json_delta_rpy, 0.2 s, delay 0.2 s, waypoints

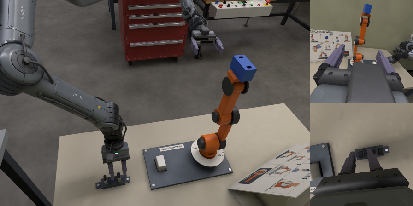R 437 -340 770, 35 -29 -89, -63 -77 0, 36. L 466 181 1085, 68 -73 0, -73 -68 0, 94. Base. Camera 748 -575 1558, -40 57 -72, 79 61 5

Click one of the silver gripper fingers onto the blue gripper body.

{"right": {"position": {"x": 0.0, "y": -0.2, "z": -0.1}, "rotation": {"roll": 0.0, "pitch": 0.4, "yaw": 0.5}, "grip": 0.00}, "left": {"position": {"x": 0.0, "y": -0.1, "z": 0.0}, "rotation": {"roll": 0.2, "pitch": -0.1, "yaw": -0.1}}}
